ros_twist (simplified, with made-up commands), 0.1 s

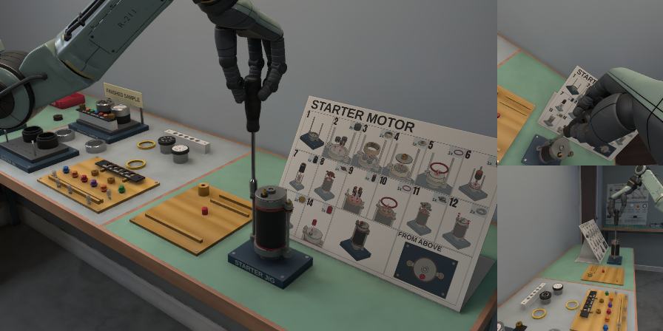R 664 132 331, -1 0 -100, 62 79 0, 19, tips 18 45 149, 27 79 151, 5 87 151, -16 63 143. Base. Camera 764 -689 580, -10 90 -42, 99 11 -1

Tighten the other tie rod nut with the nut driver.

twist: {linear: {x: 0.009, y: 0.034, z: 0.002}, angular: {x: 0.05, y: 0.01, z: -1.76}}
gripper: {position: 0.004}
thumb: {thumb_x: 0.000, thumb_y: 0.000, thumb_z: 0.000}
index: {index_x: 0.000, index_y: 0.000, index_z: 0.000}
middle: {middle_x: 0.000, middle_y: 0.000, middle_z: 0.000}
ring: {ring_x: 0.000, ring_y: 0.000, ring_z: 0.000}
cmd_vel: {linear: {x: 0.000, y: 0.000}, angular: {z: 0.00}}
